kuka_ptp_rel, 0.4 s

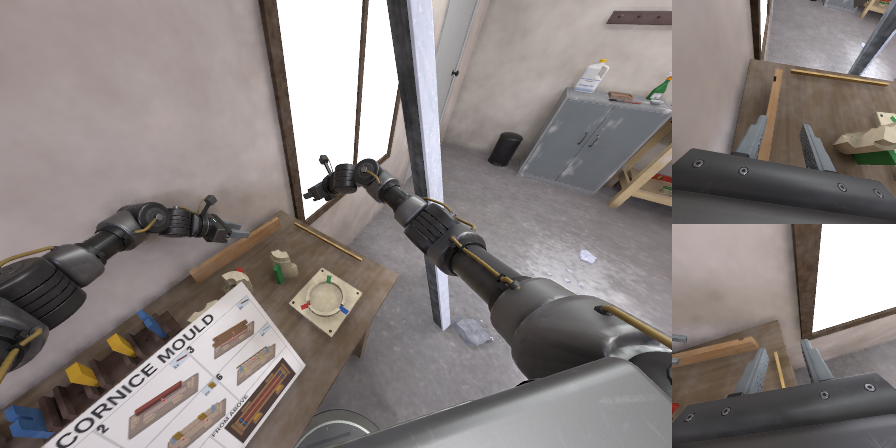R joints 64 11 -43 49 -44 -26 -130, 816 -86 184, 65 44 -62, 57 -82 0, 46. L joints 71 28 -79 53 -43 14 -125, 743 181 116, 39 -62 -68, -84 -54 1, 46. Torso joints 832. Base. Camera 131 -19 681, 70 -16 -70, -23 -97 0

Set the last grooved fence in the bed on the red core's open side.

L: PTP_REL {A1 -0.51, A2 -4.67, A3 -2.24, A4 -9.46, A5 2.23, A6 3.45, A7 -1.97}
